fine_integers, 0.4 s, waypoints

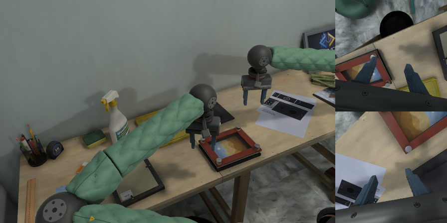R 683 -113 163, 0 0 -100, 44 90 0, 60. L 562 209 163, 0 0 -100, 62 79 0, 60. Camera -35 563 844, 75 -29 -60, -42 -90 -9
68293,-11279,16260,-7037,-30607,51,6002,56193,20916,16277,10240,29679,-31,5982

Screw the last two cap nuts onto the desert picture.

done
